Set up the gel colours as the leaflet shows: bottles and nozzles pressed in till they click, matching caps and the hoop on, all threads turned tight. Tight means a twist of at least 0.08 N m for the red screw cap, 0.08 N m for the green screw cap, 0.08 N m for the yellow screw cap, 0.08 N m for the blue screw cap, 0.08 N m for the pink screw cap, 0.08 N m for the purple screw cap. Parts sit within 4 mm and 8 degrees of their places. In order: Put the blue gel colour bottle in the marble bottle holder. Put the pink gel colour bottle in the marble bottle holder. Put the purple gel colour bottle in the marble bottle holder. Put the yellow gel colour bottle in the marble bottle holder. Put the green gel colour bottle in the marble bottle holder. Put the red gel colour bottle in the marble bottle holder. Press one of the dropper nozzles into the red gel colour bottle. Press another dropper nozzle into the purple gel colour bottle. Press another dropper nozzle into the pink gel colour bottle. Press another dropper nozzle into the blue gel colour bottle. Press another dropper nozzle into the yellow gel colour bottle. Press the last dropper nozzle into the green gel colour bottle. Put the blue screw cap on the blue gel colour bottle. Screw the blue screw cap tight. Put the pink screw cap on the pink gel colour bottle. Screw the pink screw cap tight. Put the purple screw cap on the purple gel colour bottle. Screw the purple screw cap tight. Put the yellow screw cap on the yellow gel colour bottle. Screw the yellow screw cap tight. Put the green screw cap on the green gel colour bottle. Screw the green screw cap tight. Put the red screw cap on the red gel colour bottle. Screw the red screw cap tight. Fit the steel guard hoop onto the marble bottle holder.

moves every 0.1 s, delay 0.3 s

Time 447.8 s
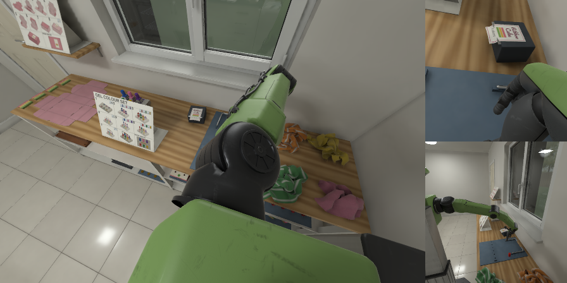C556 R532660395499594466427523565024t515520625i515574625m506543574r490540566e546562345 E428556

R523513493512483501500
R524515491514482500500
R524516490514482500500
R523516489514482499500
R523516489514482499500
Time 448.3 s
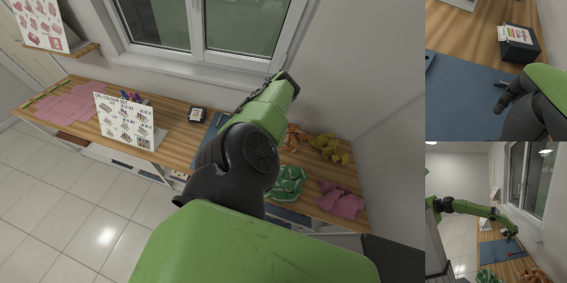C556 R541665393504598481415513551024t515520625i515574625m506543574r490540566e552568340 E428556

R522516488514482498500
R520516487513483498500
R517514489511486498500
R513510491509489498500
R507505495
